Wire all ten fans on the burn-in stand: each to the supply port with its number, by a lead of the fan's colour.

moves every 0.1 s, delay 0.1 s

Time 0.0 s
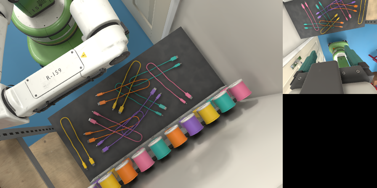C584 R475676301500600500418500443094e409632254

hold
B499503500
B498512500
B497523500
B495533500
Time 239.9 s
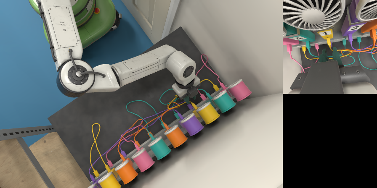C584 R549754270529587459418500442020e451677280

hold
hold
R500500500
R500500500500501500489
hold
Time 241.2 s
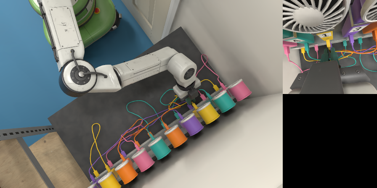C584 R550755269528587459418500443009e452678280

R507498490
R507498490
hold
hold
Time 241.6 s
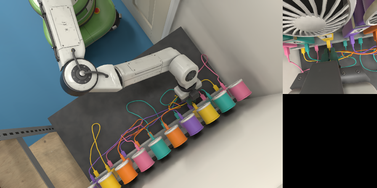C584 R550755268527588461418500443009e453678280

R502499496
R498499501e495498499
R498500503
hold
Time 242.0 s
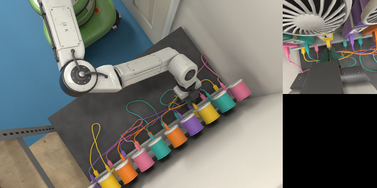C584 R550755268528587459418500443009e453678280

hold
hold
hold
hold
R499500501
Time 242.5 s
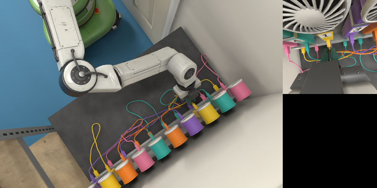C584 R550755269529586459418500443009e452678280

R499501501
hold
hold
hold
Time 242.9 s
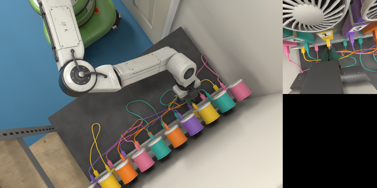C584 R550755269529586459418500443009e452678280

R500500501500500500511
hold
hold
R500500500
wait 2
R495492501
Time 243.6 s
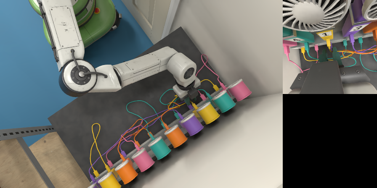C584 R550756269529586459418500442020e452678280

R486481503
R474479497
R463488483
R456497472
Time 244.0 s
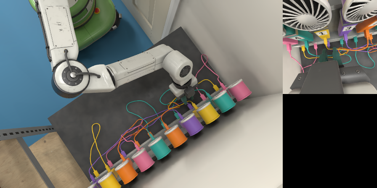C584 R544750269529586459418500442020e446675279

R454499468e454489497
R454500468e457487500
R454500468e457490502
R454500468e458493504
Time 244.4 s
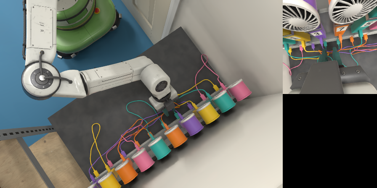C584 R525749256529586459418500442020e426671277

R454499469e459493506
R454500469e460493508
R454499468e463493509
R454500468e466491510
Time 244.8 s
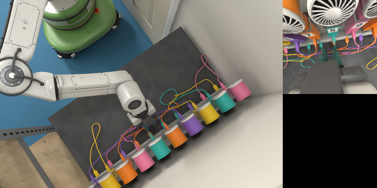C584 R505749243529586459418500442020e408668280

R454500469e471491510
R454500469e474493510
R455498468e477492510
R454500468e479493510
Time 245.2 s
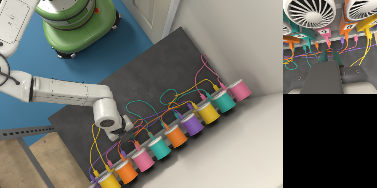C584 R487749231529586459418500442020e395664284

R454500469e483491509
R454499469e488491507
R455499469e491491506
R454500469
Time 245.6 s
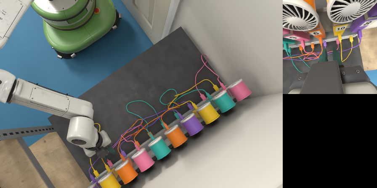C584 R465749215529586459418500442020e387661288

R455499469
R464503474
R480508481
R494513487
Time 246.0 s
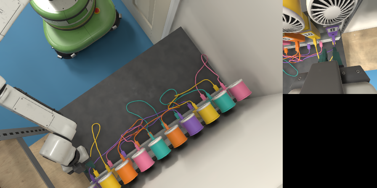C584 R447749202529586459418500443020e385660289

R502515490e510513493
R503512494e509509494
hold
R500501500
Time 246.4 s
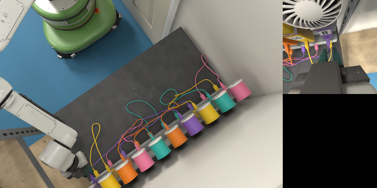C584 R446755198529586459418500442020e388666287

hold
hold
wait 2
R501499500
hold
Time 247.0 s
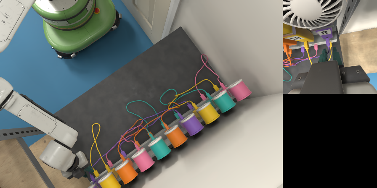C584 R446755197529586459418500443020e388666287

hold
hold
R500500499500500500489
hold
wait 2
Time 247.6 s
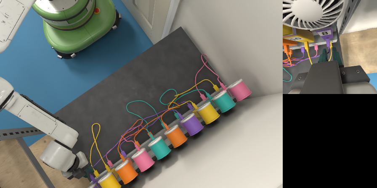C584 R446755197529586459418500442020e388666287

hold
hold
R501499498
R504499494
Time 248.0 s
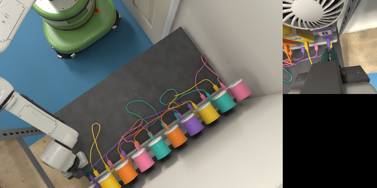C584 R446755197529586459418500442009e388666287

R506499491
R507499491500500500500
R509499489
hold
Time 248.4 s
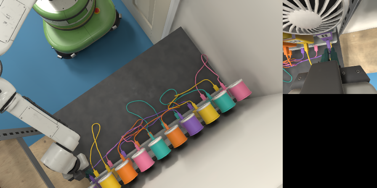C584 R447756196528587460418500443009e390667286

hold
hold
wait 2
R510499488
R512499486
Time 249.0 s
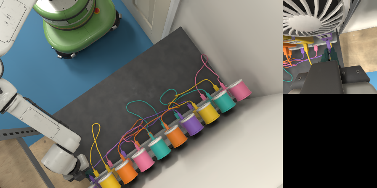C584 R447756196527588461418500443009e391667285

hold
R512499485
hold
hold
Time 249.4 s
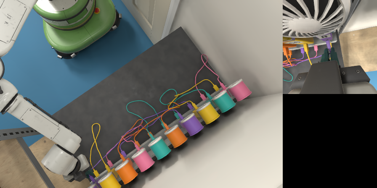C584 R447755196527589462418500443009e391668285

R506499494e500499500
R501499501e492496504
R500499503e493498503
hold
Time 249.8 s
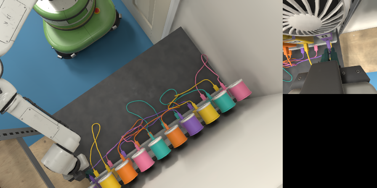C584 R447755196528587460418500443009e390666286

R501500500
hold
hold
R502501497
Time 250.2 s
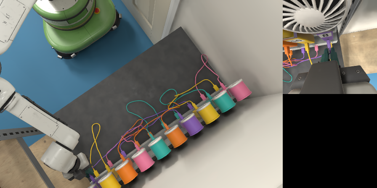C584 R447755196529587459418500443009e389666286

R504502494
R506502492
R508502490
R508502490
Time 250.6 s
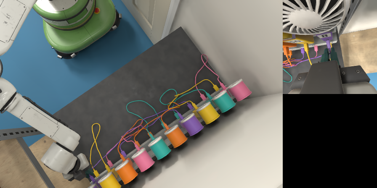C584 R447756196528587460418500443009e390667286

R508502490
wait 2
R509501490
R510499489
R512499487
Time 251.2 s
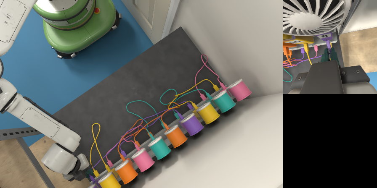C584 R447756196527588461418500443009e391667285

R514499485
R514499484
hold
hold
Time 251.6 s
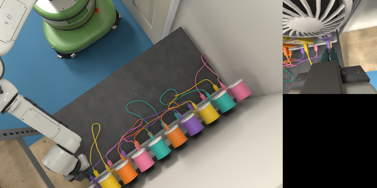C584 R447756196526589462417500444009e391667285

hold
R515498484
R515497484
R516496485
hold
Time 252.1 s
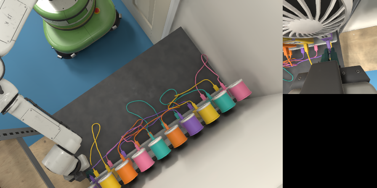C584 R447756196526589462417500444009e392667285

R517495485
R517494485
R518493485
hold
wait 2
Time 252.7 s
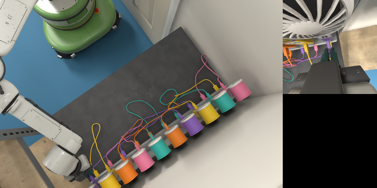C584 R447755196525589463417500444009e392667285

R512495490e502500499
R507496495
R501500501
R497502504
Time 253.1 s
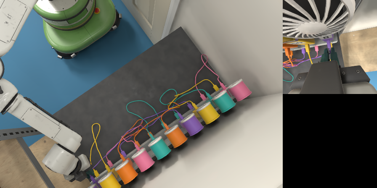C584 R448755196527588460418500443010e392666285

R496502505
hold
hold
hold
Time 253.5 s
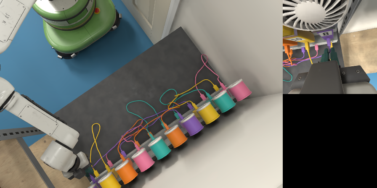C584 R447755197529587459418500442009e389666287

hold
hold
hold
R498499500
hold
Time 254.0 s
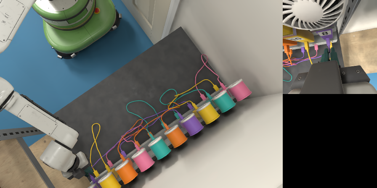C584 R446755197529586459418500443009e388666287

hold
R500500500
hold
R500500500500500500530
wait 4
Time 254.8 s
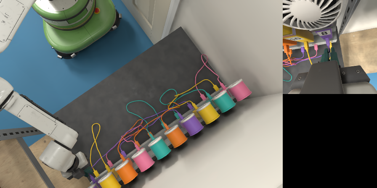C584 R446755197529586459418500443009e388666287

hold
hold
hold
R498493504
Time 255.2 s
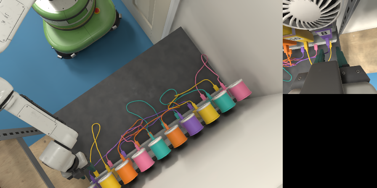C584 R446755197529587459418500443039e388666287

R494482512
R492474524e482471514
R493475536e476469520
R495478544e468482525
